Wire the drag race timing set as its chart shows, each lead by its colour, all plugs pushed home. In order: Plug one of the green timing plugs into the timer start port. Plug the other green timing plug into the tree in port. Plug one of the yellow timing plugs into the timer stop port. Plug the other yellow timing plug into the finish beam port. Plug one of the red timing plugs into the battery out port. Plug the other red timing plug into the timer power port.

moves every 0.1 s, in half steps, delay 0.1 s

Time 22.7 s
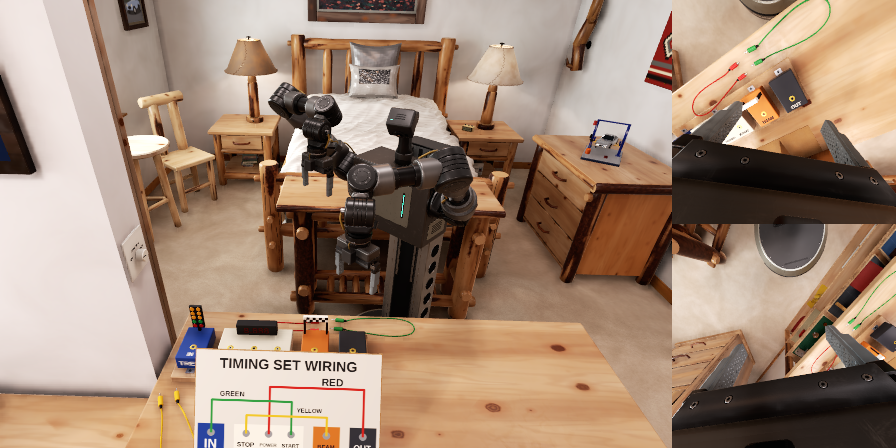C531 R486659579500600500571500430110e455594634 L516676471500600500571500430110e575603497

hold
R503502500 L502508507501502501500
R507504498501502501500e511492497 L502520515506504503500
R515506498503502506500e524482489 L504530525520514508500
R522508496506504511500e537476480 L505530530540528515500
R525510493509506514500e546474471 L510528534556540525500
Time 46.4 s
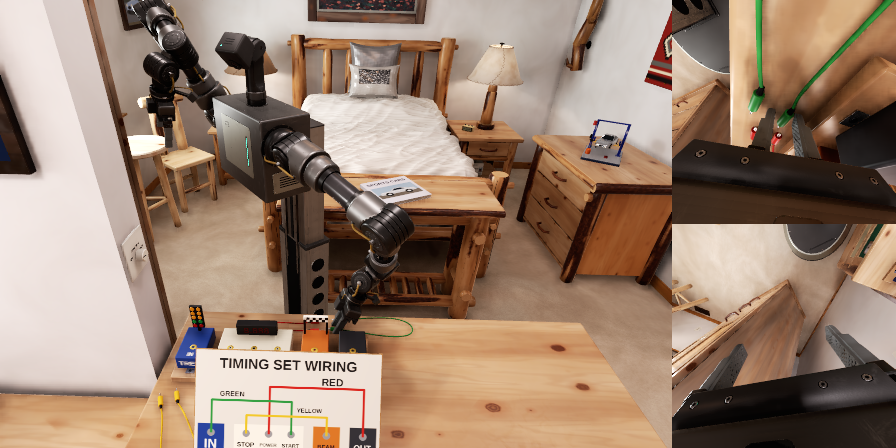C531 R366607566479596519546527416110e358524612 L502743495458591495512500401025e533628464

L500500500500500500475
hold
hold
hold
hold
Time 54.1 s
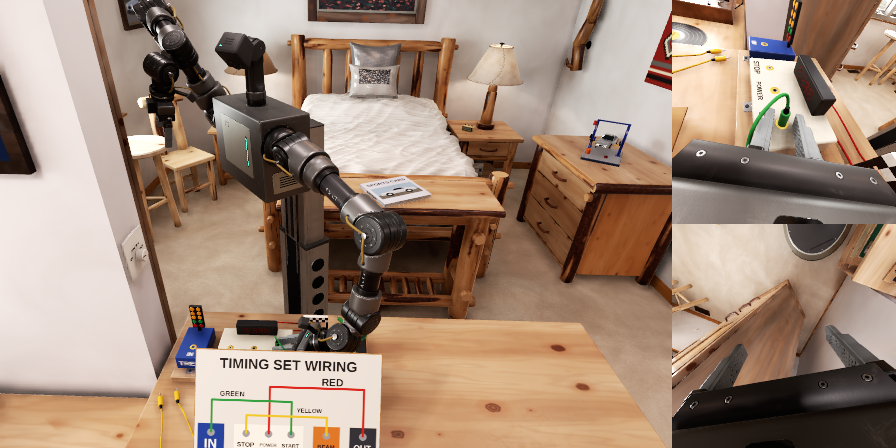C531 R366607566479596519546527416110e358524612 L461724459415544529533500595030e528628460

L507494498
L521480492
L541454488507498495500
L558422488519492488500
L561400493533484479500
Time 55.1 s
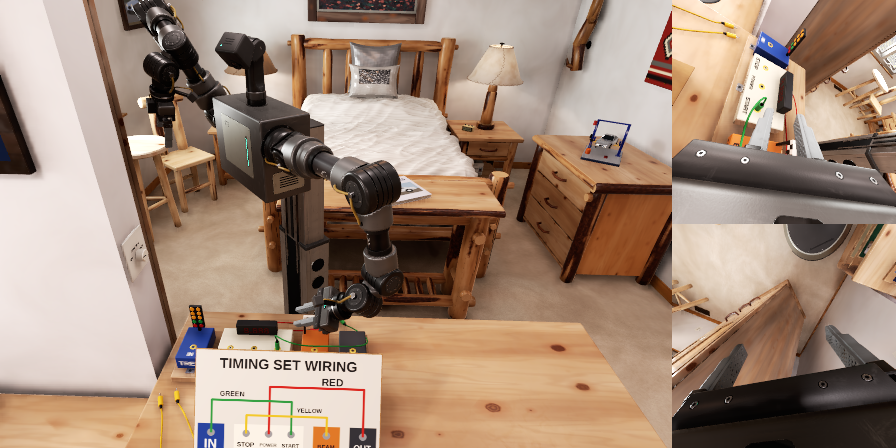C531 R366607566479596520546528416110e358524612 L476695460423556530504457590030e520595453

L550458557555458461500
L553474560554456460500
L554486563552456458500
L554494563549454458500
L554500563546452458500
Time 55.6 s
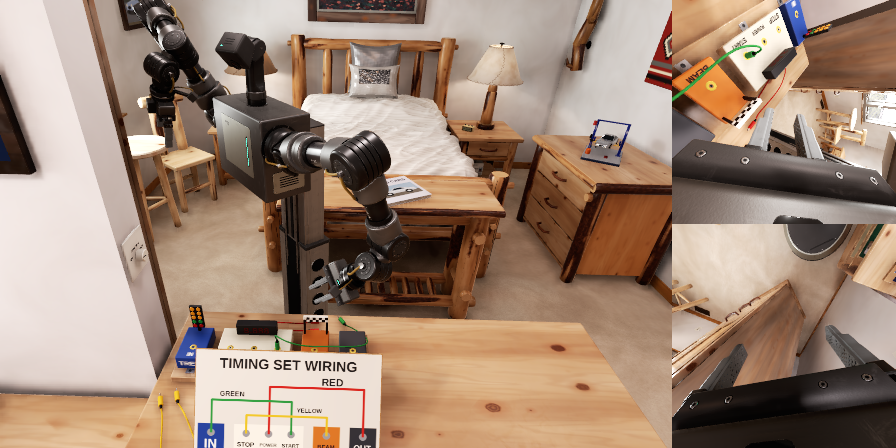C531 R366607567479596520546528416110e358524612 L488687474433567531457430557030e513580453

L555504561545450457500
L553512560544450459500
L553520560541448459500
L552534559539446457500
L549544556538444459500
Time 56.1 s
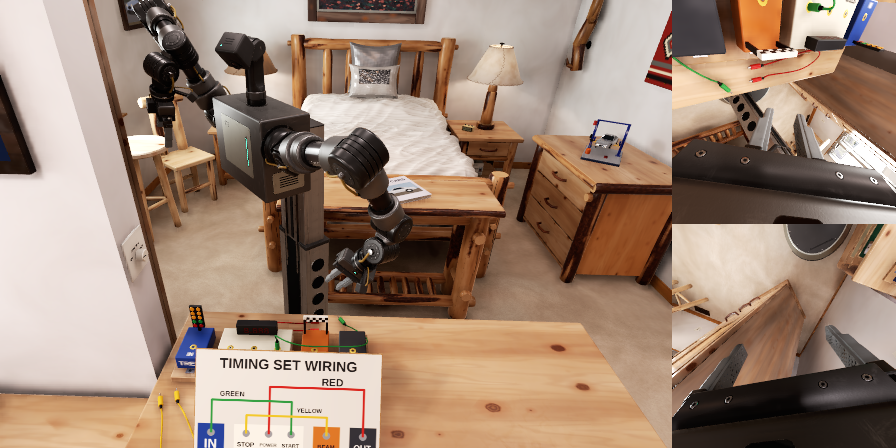C531 R366607567479596519546527416110e358524612 L501690488445577531420440506030e512579453

L544558549535444459500
L536572541532442459500
L528586531529442459500
L521598522528442461500
L515606519524444462500
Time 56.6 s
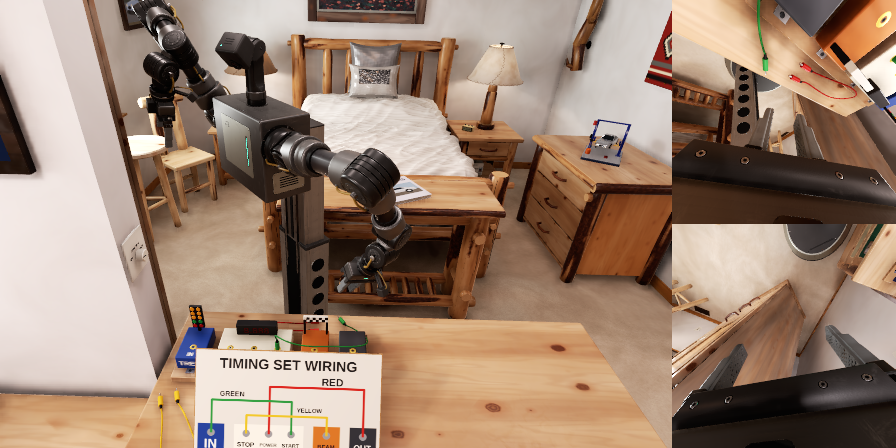C531 R366607567479596519546527416110e358524612 L510706498458585530416475453030e519590453

L504610520520450467500
L495598523514462473500
L487578520508476483500
L484552515504490490500
L486530509
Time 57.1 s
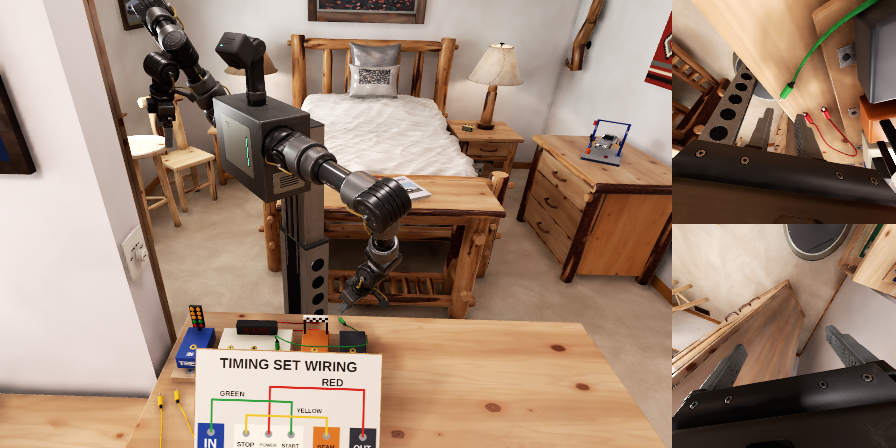C531 R366607566479596519546527416110e358524612 L510729503467590529433499426030e527608457

L493514505
L497504503500500500500
hold
hold
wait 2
L500518500499502499505
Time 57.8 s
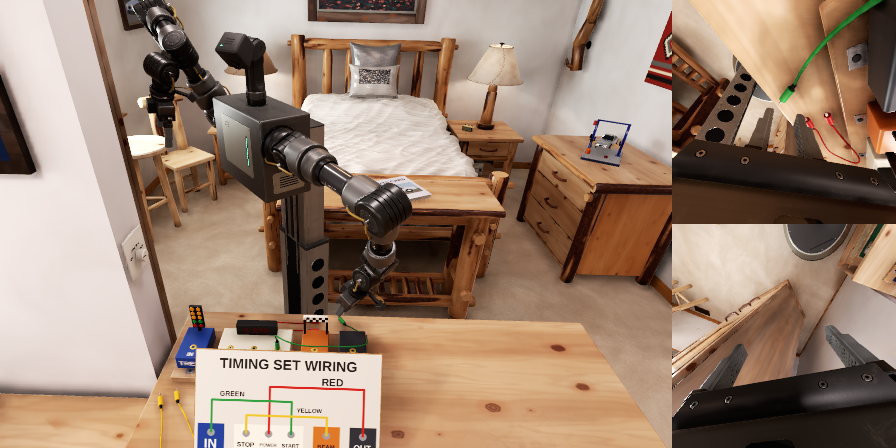C531 R366607566479596519546527416110e358524612 L508732504468590529433500426030e528612458

L501538501497504497500
L501552501
L503552500497502497500
L501540499
L500524500
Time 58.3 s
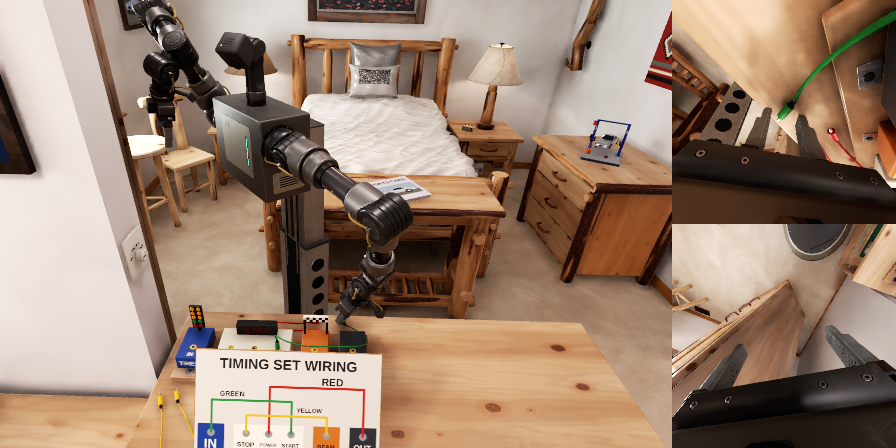C531 R366607566479596519546527416110e358524612 L509741504469591529432500427035e530619460

L499510501
hold
hold
L500500500500500500465
hold
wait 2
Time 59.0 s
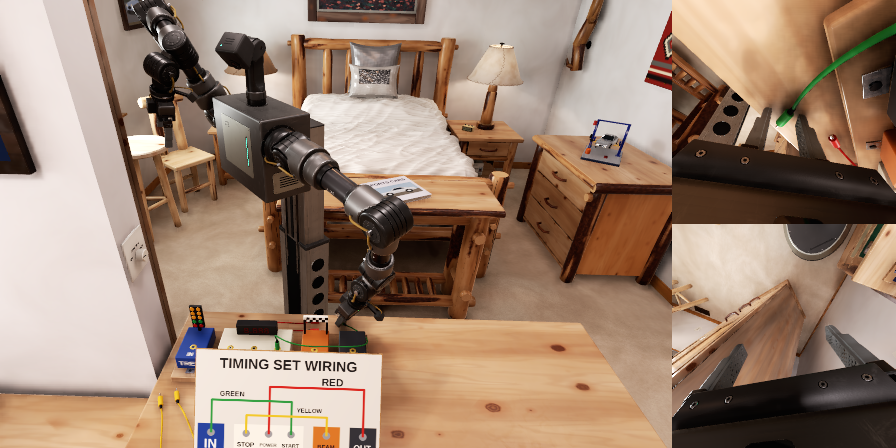C531 R366607566479596519546527416110e358524612 L509743504470591528432500427035e531621461

hold
hold
hold
hold
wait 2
L500480500
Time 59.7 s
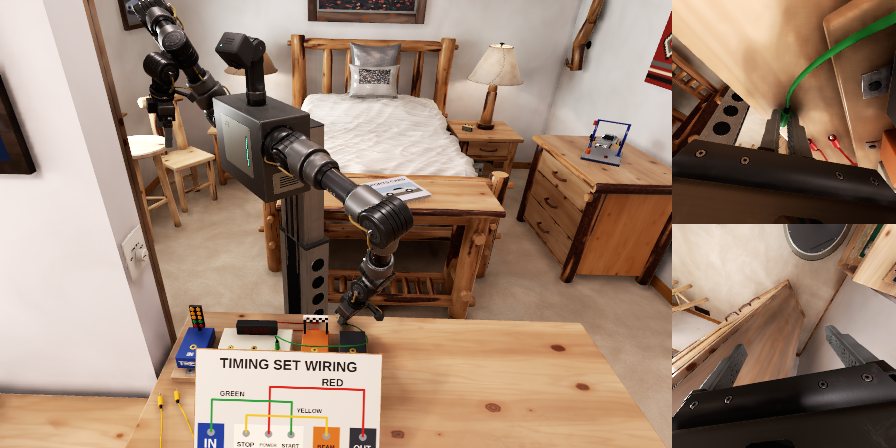C531 R366607566479596519546527416110e358524612 L509743504470591528432500427012e531621461

L500456500499502501500
L497422494493514510500
L491400486487530520500
L485396475479544529500
L482406467473552535500
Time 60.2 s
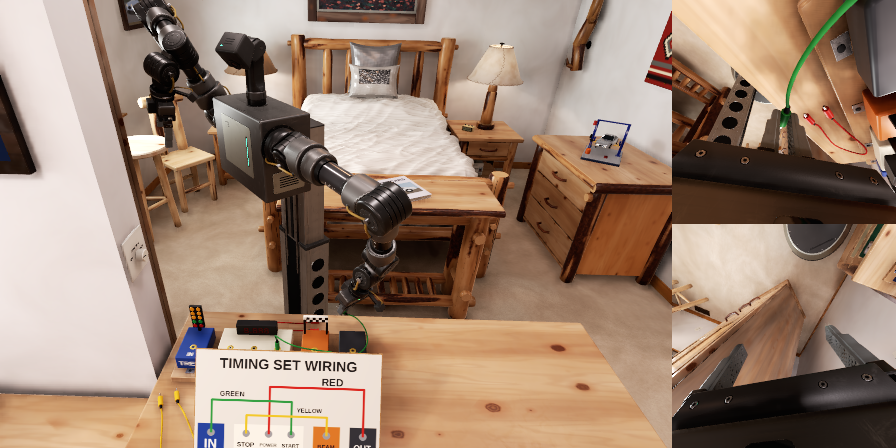C531 R366607566479596520546528416110e358524612 L508728502466590527424490436012e528611457

L479420461469556539500
L477428457465560541500
L477436457461558540500
L476442456458556540500
L474446454456556539500
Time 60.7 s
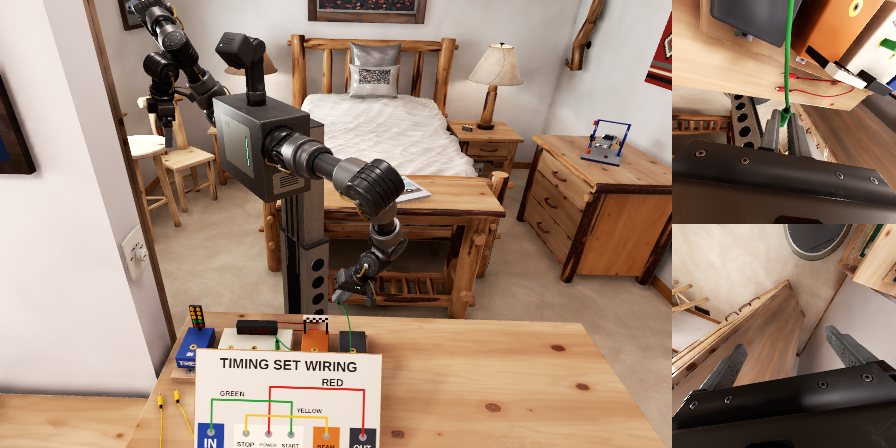C531 R366607566479596520546528416110e358524612 L503710493451584522413453484012e522596454

L473452453455554537500
L468456452451554536500
L467460453449550535500
L464466451448550533500
L463470449446548532500
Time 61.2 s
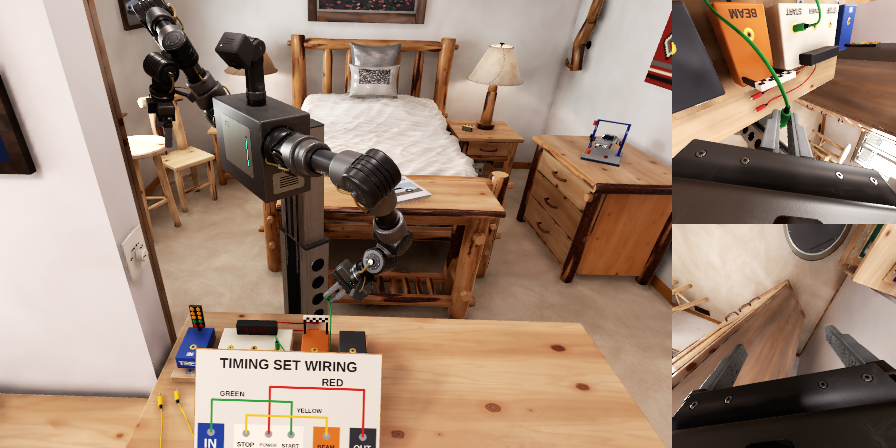C531 R366607566479596519546527416110e358524612 L496699482436575516435436541012e519590453

L457476447443546532500
L455480445442544531500
L452486445442542531500
L447492443439540528500
L441496443437538527500
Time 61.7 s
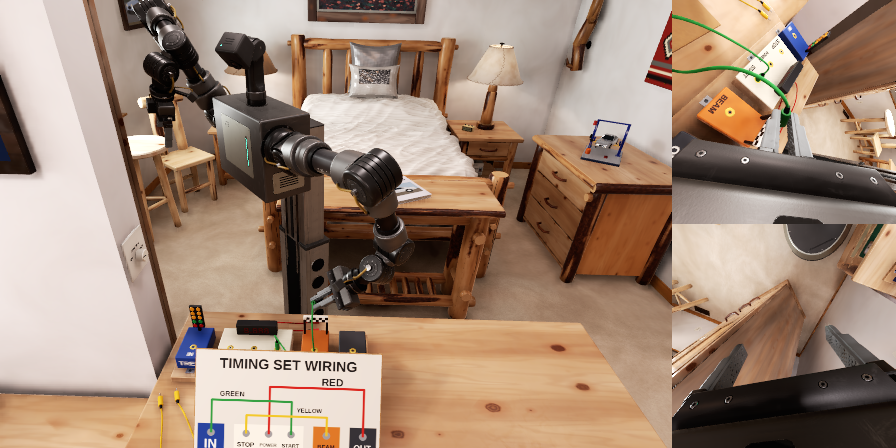C531 R366607566479596519546527416110e358524612 L485694469423563511475454585012e520590454

L430498441437536527500
L416500444443532524500
L397504446448526520500
L379506457467520513500
L366508471485516508500
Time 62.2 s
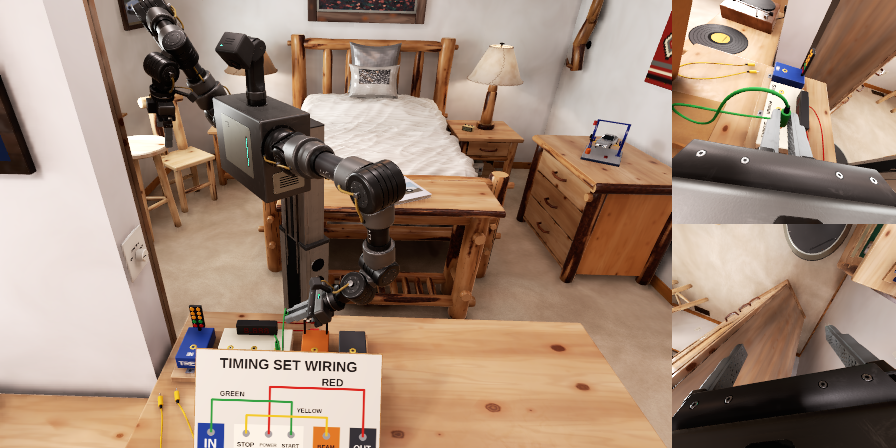C531 R366607566479596519546527416110e358524612 L466695456414550506505497600012e522595454

L358506486499514504500
L357508496502516504500
L358510500502518504500
L359516503500518503500
L362526506500516503500
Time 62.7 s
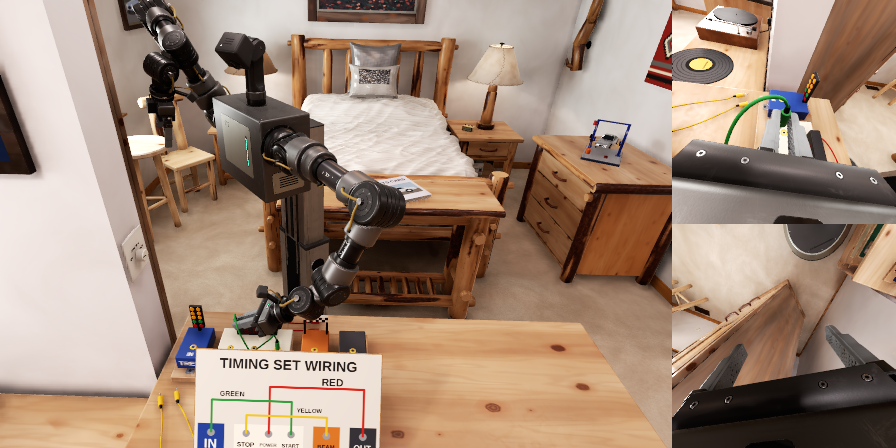C531 R366607567479596519546527416110e358524612 L432697453413546517519500598012e524607454

L367538511500514503500
L379556519500512503500
L399566524501510501500
L429568524
L454558520
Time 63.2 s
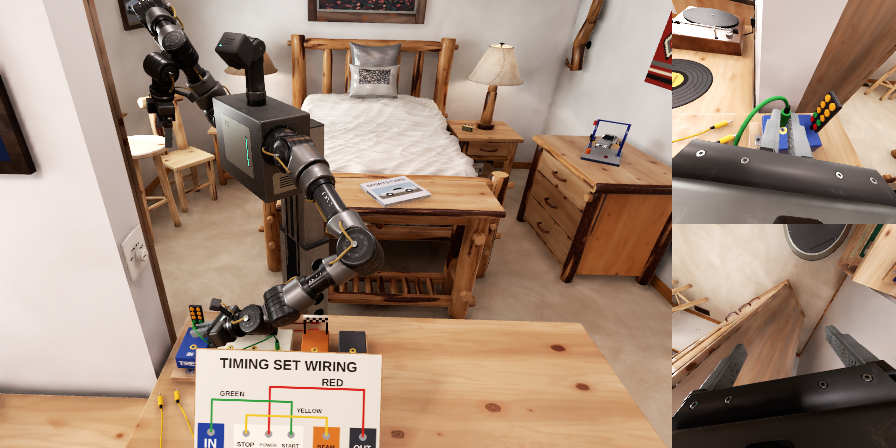C531 R366607566479596519546527416110e358524612 L404709457414543526529500596012e516640457

L478538512499500499500
L490522507
hold
hold
hold
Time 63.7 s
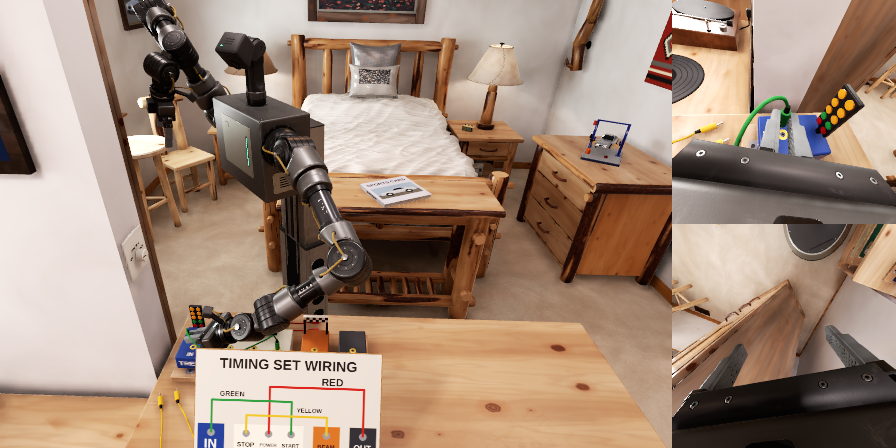C531 R366607566479596519546527416110e358524612 L399716459414544526529500596012e510650458

hold
L502504507501500501500
L506508511502500504500
L506514511
L505516507502500504500
L502516504
L500514503
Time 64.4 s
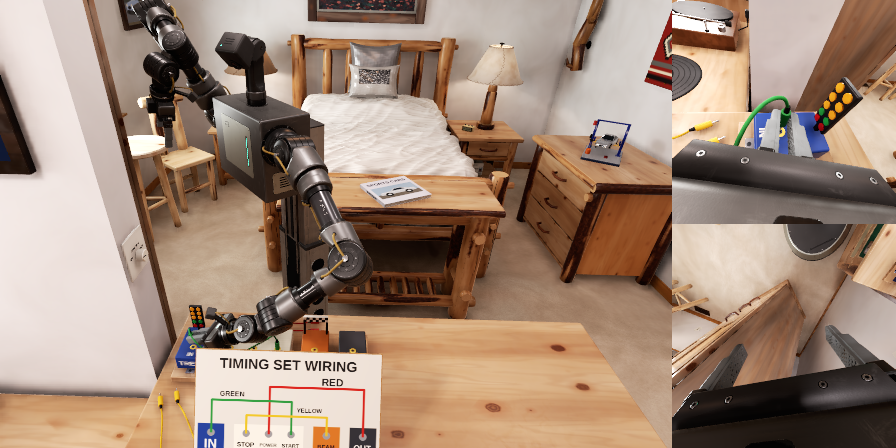C531 R366607567479596519546527416110e358524612 L400718461413542527530500596012e511652459

L500514500
L500512500
L500512500
L500512500
hold
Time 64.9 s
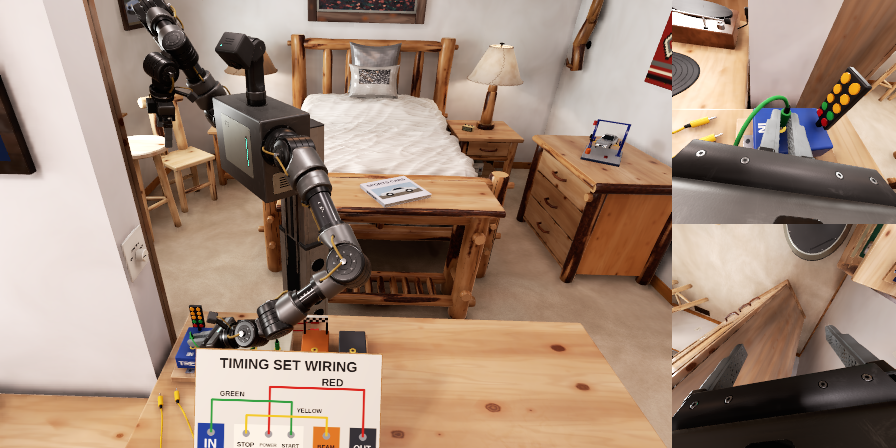C531 R366607566479596519546527416110e358524612 L400721461413541527530500596012e510654460

hold
hold
L503504500
hold
L503508500
L503516500
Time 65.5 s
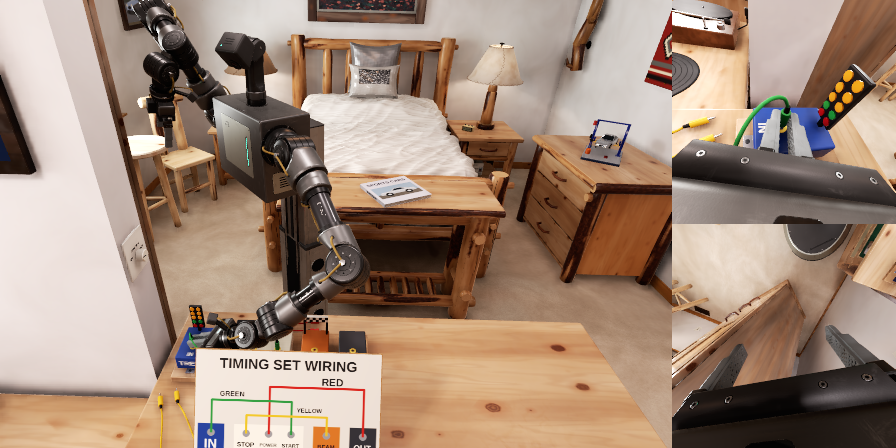C531 R366607567479596519546527416110e358524612 L400722461413540527530500596012e509655461

L503526500
L503530500
L503530500
hold
L503514500
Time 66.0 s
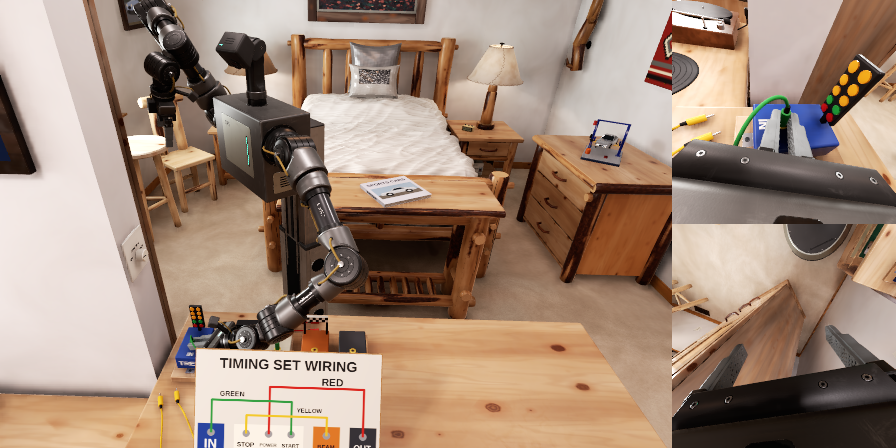C531 R366607567479596519546527416110e358524612 L400724461412539527530500596012e508657462

L503502500
L504498501500500494500
L504496501
hold
hold
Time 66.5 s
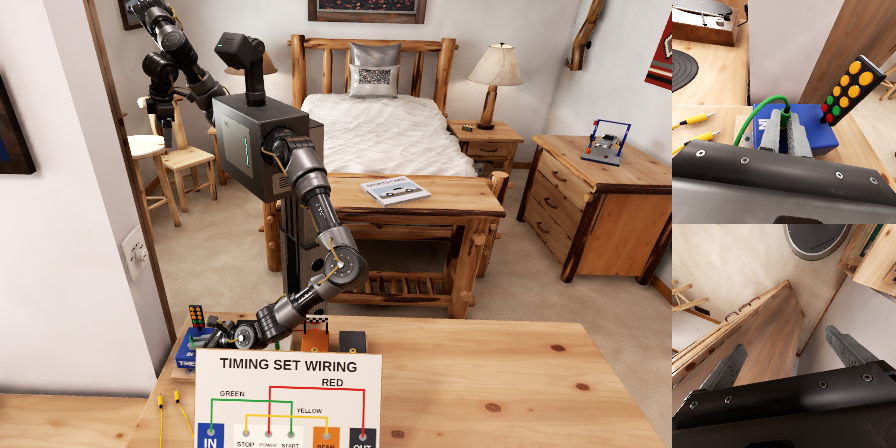C531 R365607566479596520546527416110e358524612 L400724461413541527530500596012e509656461

L501498501
hold
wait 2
L500500500
hold
hold
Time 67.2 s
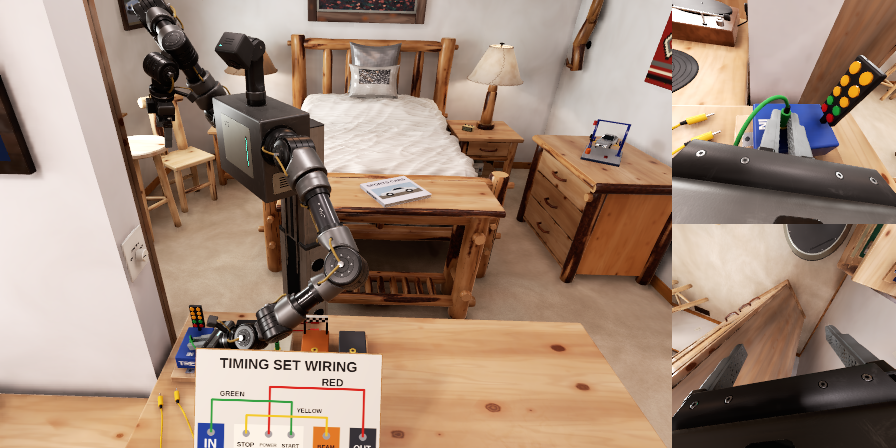C531 R366607566479596519546527416110e358524612 L399724461413541527530500596012e509656461

hold
L501500501500500500518
hold
hold
hold
hold
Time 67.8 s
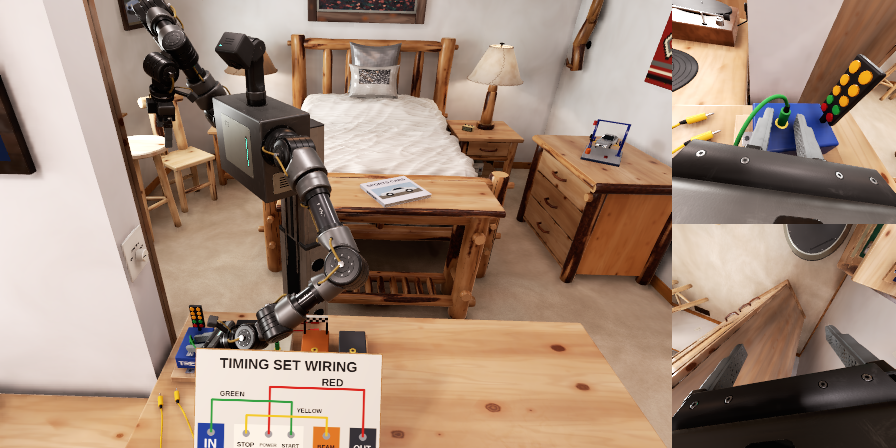C531 R366607566479596519546527416110e358524612 L400724461413541527530500596030e509656461

L508488497
L524472492
L549444485504498496500
L571416482511494491500
L579394483523486481500
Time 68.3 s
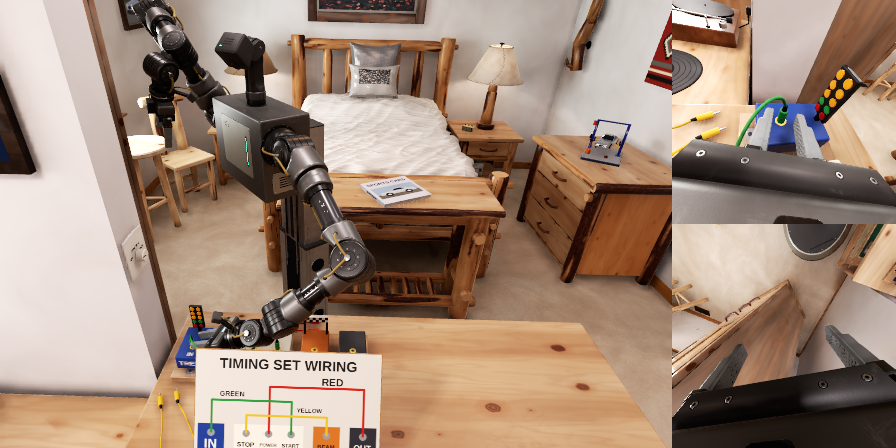C531 R366607566479596520546527416110e358524612 L406718459413542527529498596030e512651460

L572388490534480472500
L562392495545472463500
L559400498549466458500
L565418500548462457500
L578434501549458456500
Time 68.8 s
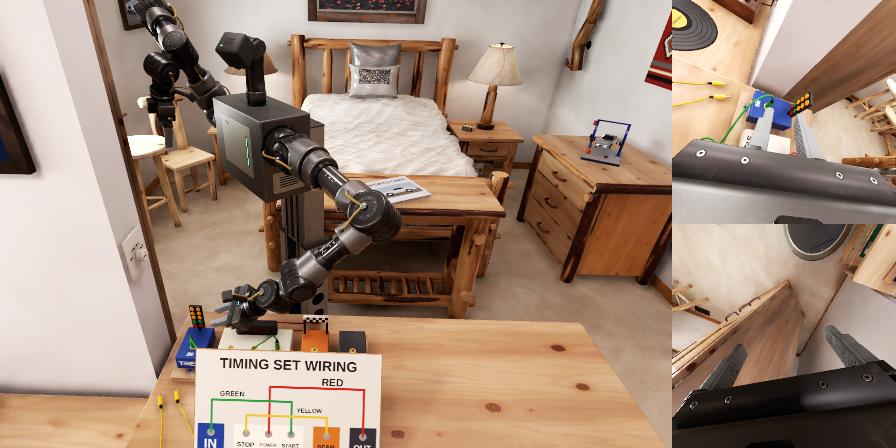C531 R366607566479596520546528416110e358524612 L422693457421557525503464593030e523614454

L588454502549454456500
L593468502546450456500
L596482502543448456500
L595490500541446456500
L595496500539442457500
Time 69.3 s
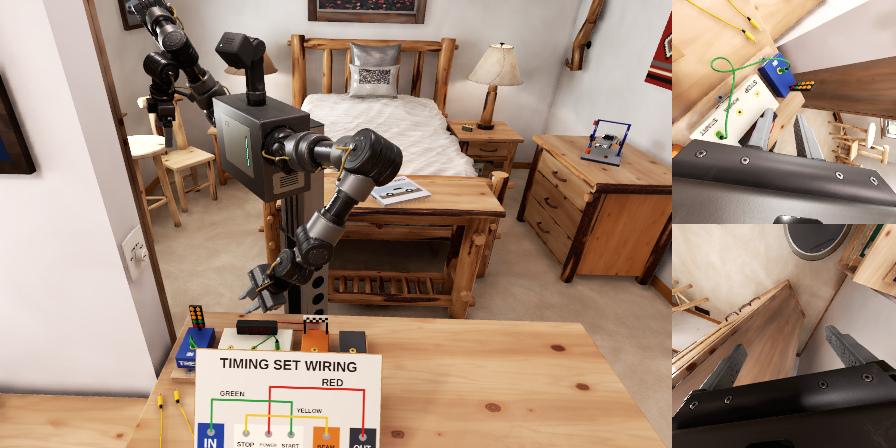C531 R366607567479596520546527416110e358524612 L443684457437575521452441565030e519580456

L595498500535440459500
L596498502532438459500
L598496500529438459500
L599498502527436459500
L600498500524434459500
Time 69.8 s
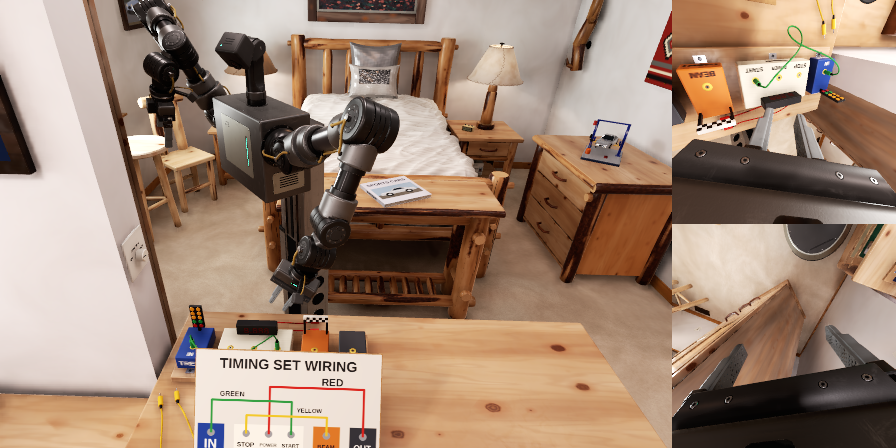C531 R366607566479596520546527416110e358524612 L466683457455588516413453515030e517564463

L603496500520432461500
L606496500517432461500
L613494501513430463500
L618494502510432466500
L623494502506434467500
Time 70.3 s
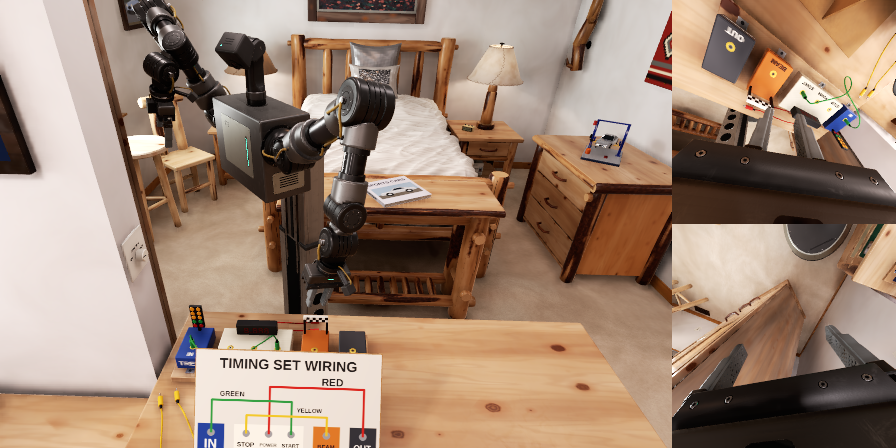C531 R366607566479596520546527416110e358524612 L491682457477597510411483458030e515554468

L622494501503442473500
L608494501502454477500
L588494502501468484500e503492508
L561496502501482490500
L535498500500492494500
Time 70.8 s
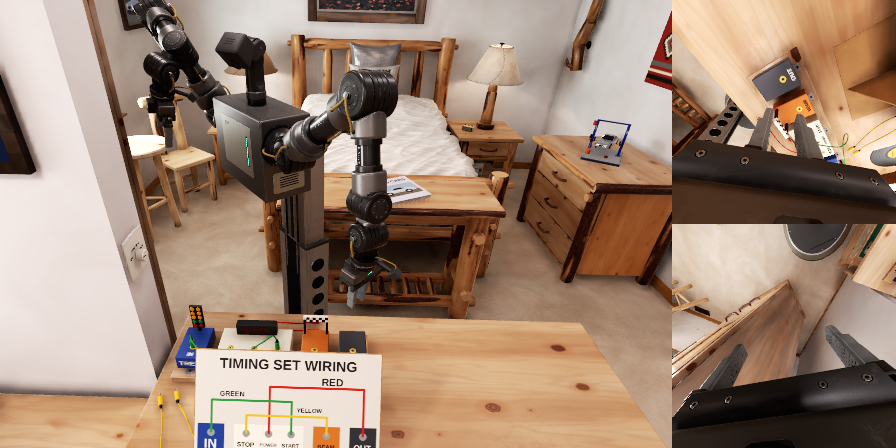C531 R366607567479596519546527416110e358524612 L517681457492599506433499426030e516551472

L514498499
L504500501
L501500501500500500500
L500500500
hold
B500500499
B500500493
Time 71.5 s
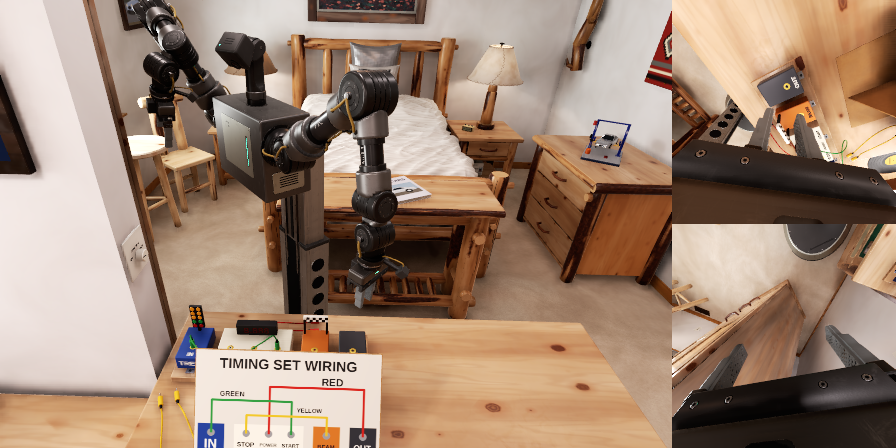C531 R366607566479596519546527416110e358524612 L520680457493600506434500424030e517550472

B500500482
B500500469
R497500503 L496498502 B500500457
L494498500 B500500447
B500500437
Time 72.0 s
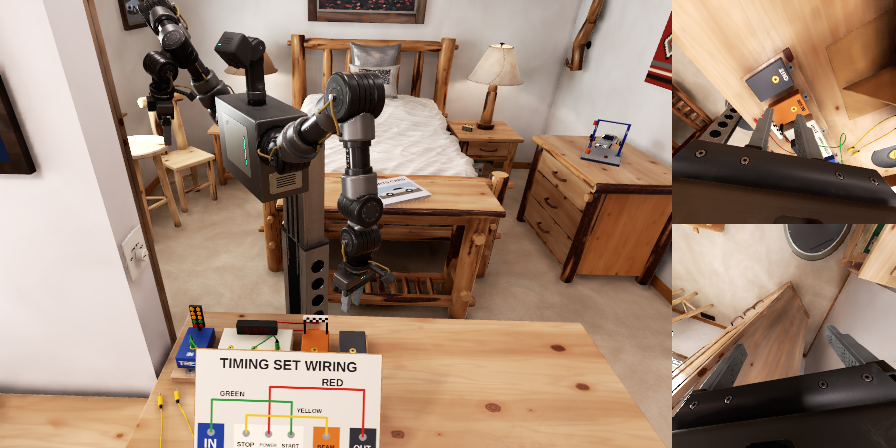C531 R364607573480596521540528412110e360523619 L509680451494600506429500430030e507550467

R497500503 B500500430
L499500501 B500500424
B500500421
L499500501 B500500418
B500500418
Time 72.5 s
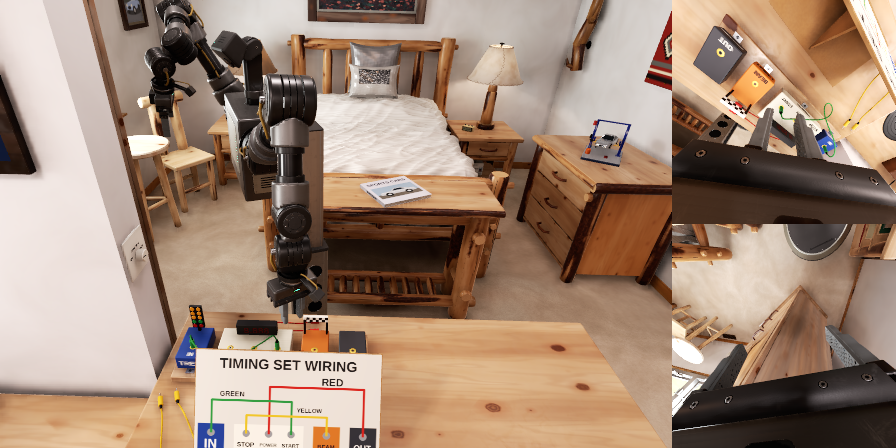C531 R360607595486596525516527405110e368523640 L470680440496600508413500450030e472550456

B500500421
R501500501 B500500425
B500500432
B500500441
B500500449
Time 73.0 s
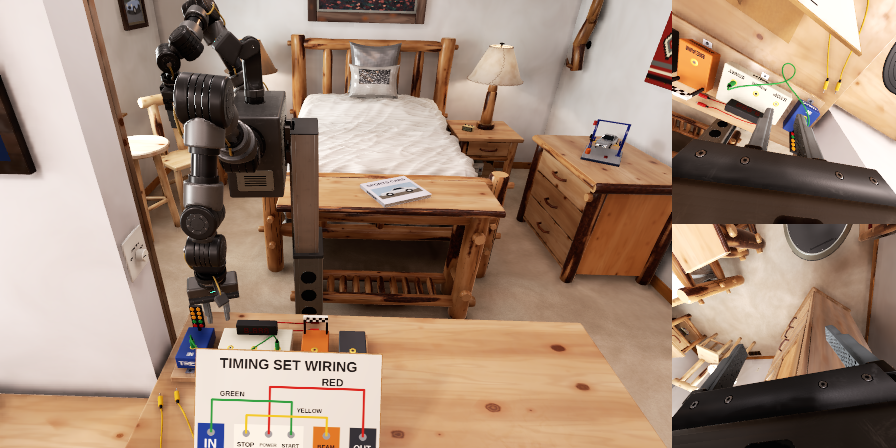C531 R363607619494596528490527404110e383523660 L426680440498600509403500476030e433550455

R501500499 L503500500 B500500461
B500500472
B500500485
R500500497 L504500498
hold
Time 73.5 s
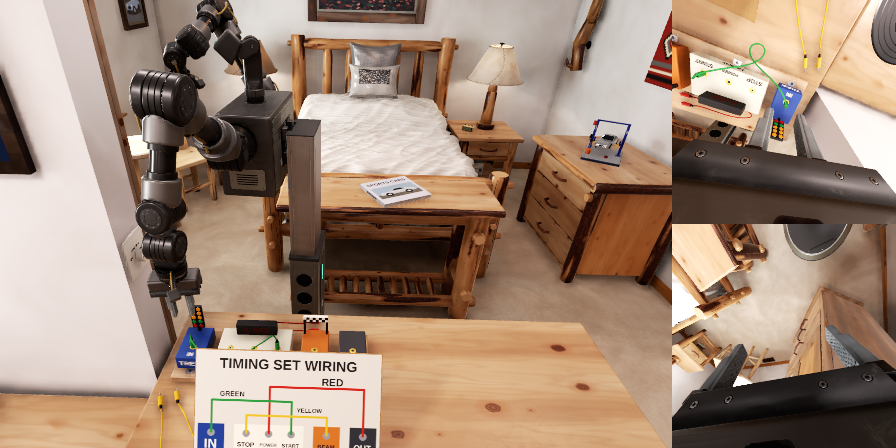C531 R367607630497596529477527407110e392524668 L406680444499600509401500489030e414550458

hold
hold
hold
hold
L491504483503500500500
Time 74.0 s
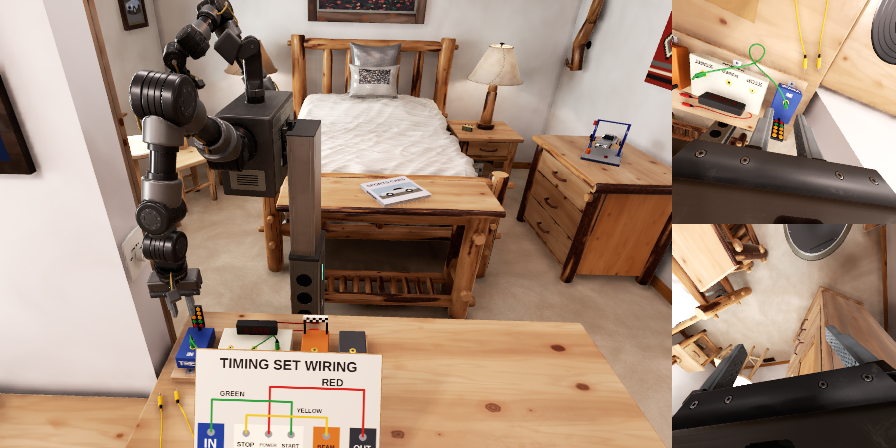C531 R367607629497596529477527407110e392524668 L407680444499600509401500489030e415550458

L482512464506500500500
L466534436514500502500
L456558421521500503500
L457590428531500504500
L468612449537500504500
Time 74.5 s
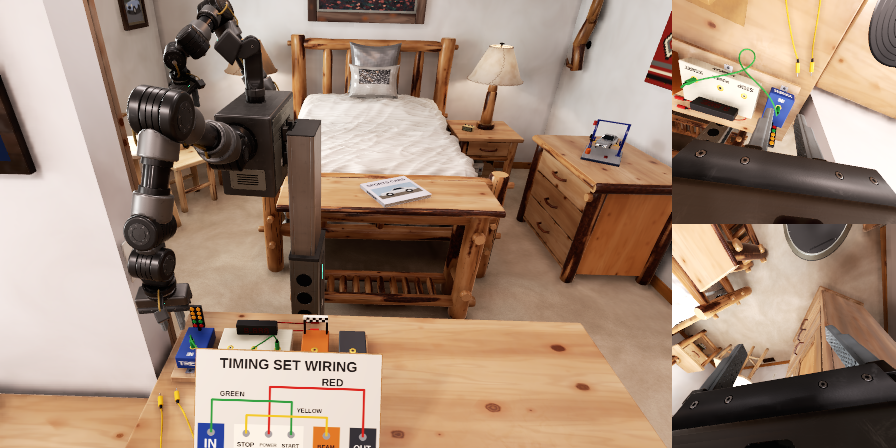C531 R367607629497596529477527406110e392524668 L401686434498599517401500489030e413560452

L482630478540500507500
L491632498538500506500
L499630513533500506500
L499620518524500503500
L501598517514500502500
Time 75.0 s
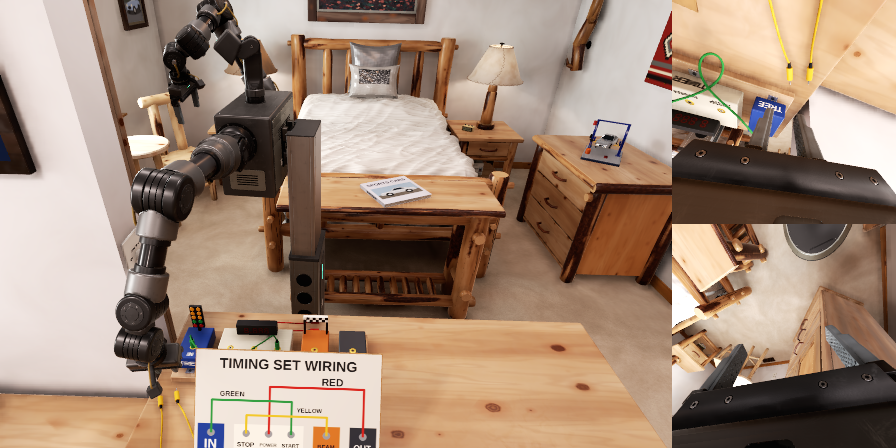C531 R367607629497596529477527407110e392524668 L396715428495588546401500489030e412598440

L498574514507500501500
L498546509
L499524504500500500500
hold
hold
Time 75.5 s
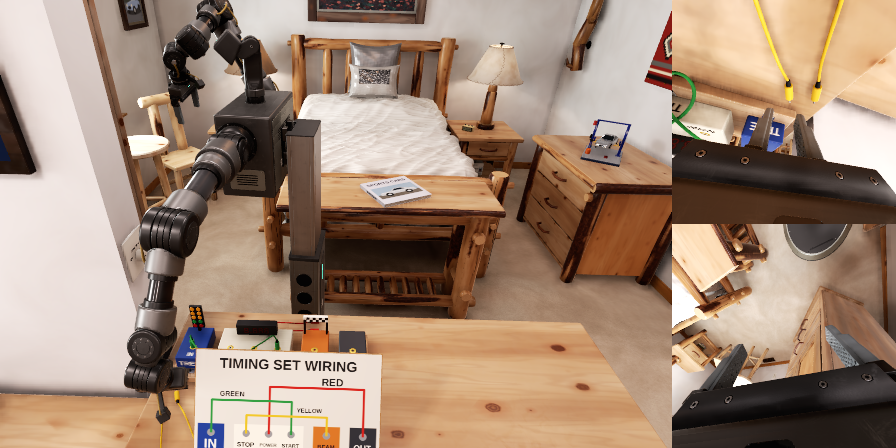C531 R367607629497596529477527407110e392524668 L396731431494585553401500489030e411617440

hold
L499518499
L499538499
L497554500
L499554499
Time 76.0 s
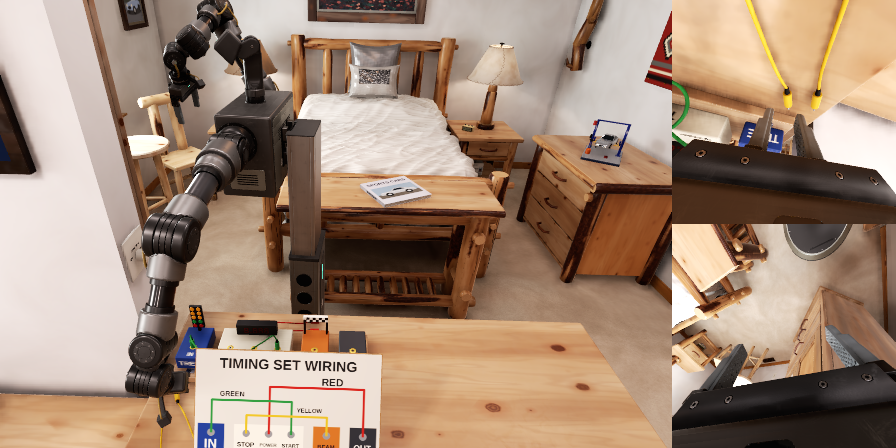C531 R367607629497596529477527407110e392524668 L396736431494585553401500489030e411621440

L499542499
L500524500
L500510500
hold
L500502500500502500470
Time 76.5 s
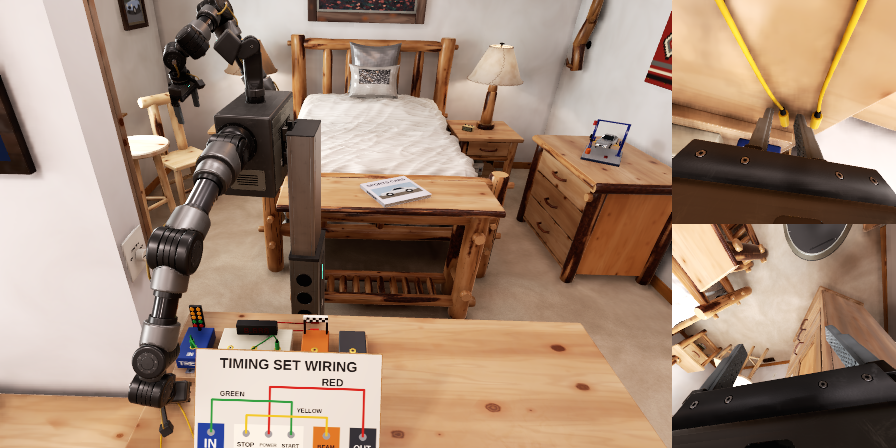C531 R367607629497596529477527407110e392524668 L396743431494585553401500489030e411631442

hold
hold
hold
hold
hold
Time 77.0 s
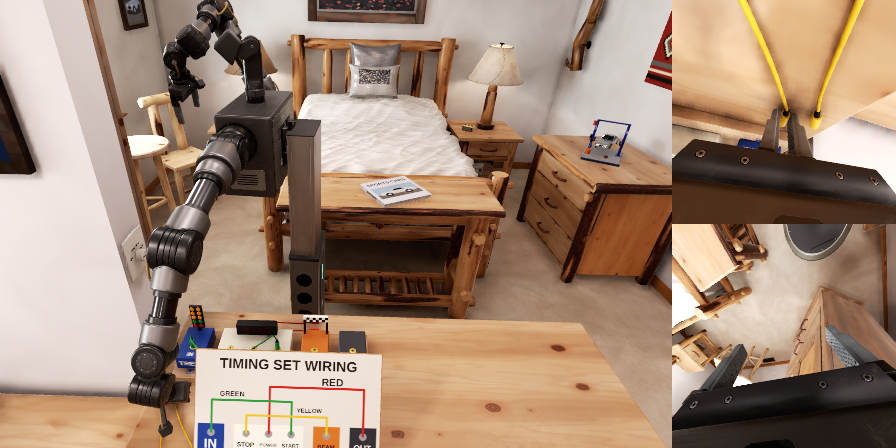C531 R367607629497596529477527407110e392524668 L396743431495585553401500490012e411631442

hold
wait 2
L500482500
L500456500
L497416500
L495386506
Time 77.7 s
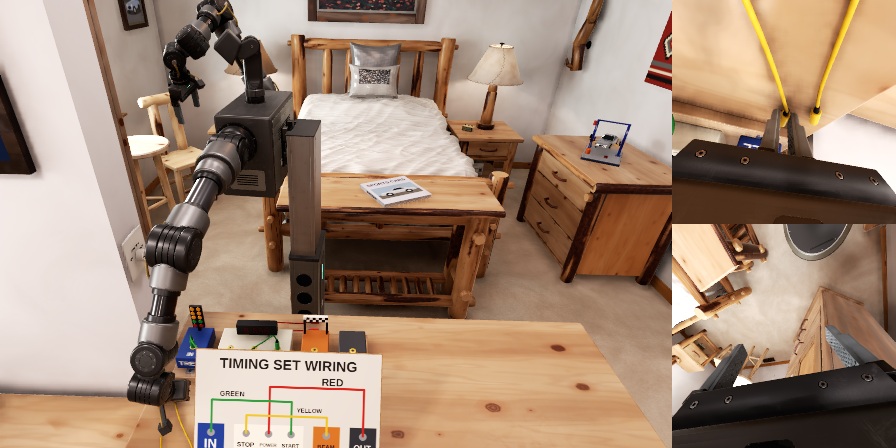C531 R367607629497596529477528407110e392524668 L396740431494585553401500490012e411627441

L488366510500500500500
L485360516499500501500
L482372522498506511500
L483392525494516524500
L487422529487526540500
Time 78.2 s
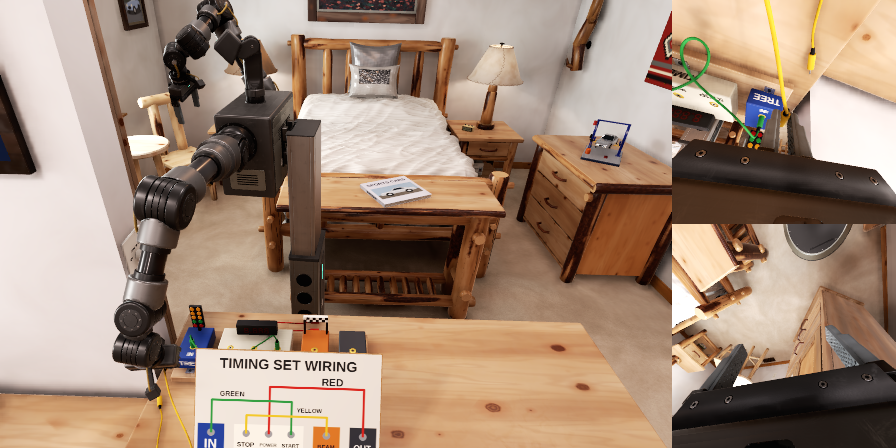C531 R367607629497596529477528407110e392524668 L393711433493586551400497491012e413596440

L488444530478534553500
L491464533473538559500
L492472536467538559500
L493480537464538557500
L494486538461538554500
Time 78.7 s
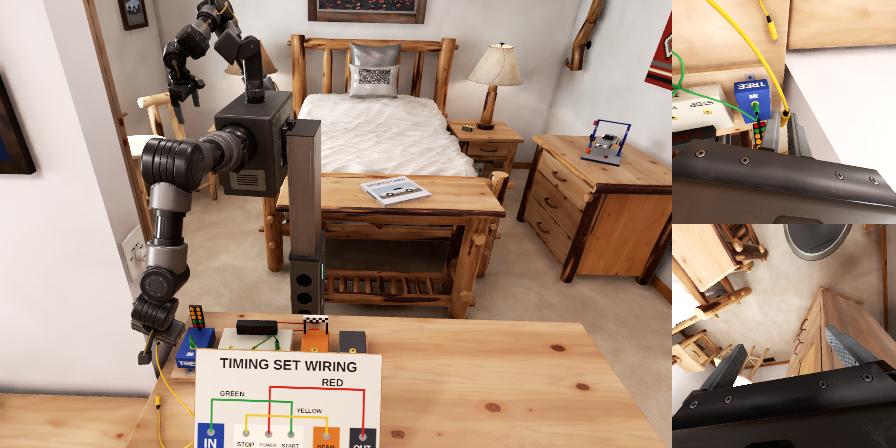C531 R367607629497596529477528407110e392524668 L390698440471587541411460521012e420579443

L494492538458538551500
L495494541455536549500
L496498543454532544500
L496500543455530540500
L496502540460524531500
